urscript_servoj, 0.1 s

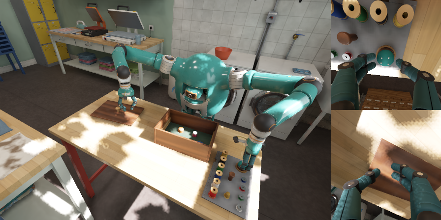R joints 112 95 -82 118 103 -84 99, 441 -317 93, -1 0 -100, 62 -78 -1, 23, tips 0 -21 146, 12 20 147, -12 20 147. L joints 121 96 -103 109 -79 73 -141, 472 378 52, 2 0 -100, -100 -6 -2, 44, tips 0 31 145, 12 -31 147, -12 -30 146. Torso joints 392. Base. Camera 1074 253 679, -73 -36 -58, -46 89 3
servoj([1.9483, 1.6503, -1.4241, 2.0539, 1.7999, -1.4678, 1.7273]) # right
rq_move(207) # right
set_thumb([0.000, -0.021, 0.146]) # right
set_index([0.012, 0.020, 0.147]) # right
set_middle([-0.012, 0.020, 0.147]) # right
servoj([2.1178, 1.6754, -1.8043, 1.9045, -1.3788, 1.2745, -2.4648]) # left
rq_move(165) # left
set_thumb([0.000, 0.031, 0.145]) # left
set_index([0.012, -0.031, 0.147]) # left
set_middle([-0.012, -0.030, 0.146]) # left
set_torso([0.392])
set_base([0.000, 0.000, 0.0000])

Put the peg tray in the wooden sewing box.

servoj([1.9470, 1.6495, -1.4249, 2.0522, 1.7995, -1.4668, 1.7260]) # right
servoj([2.1968, 1.6577, -1.8217, 1.8672, -1.3368, 1.3306, -2.4783]) # left
rq_move(163) # left
set_thumb([0.000, 0.032, 0.145]) # left
set_base([0.000, 0.000, 0.0003])
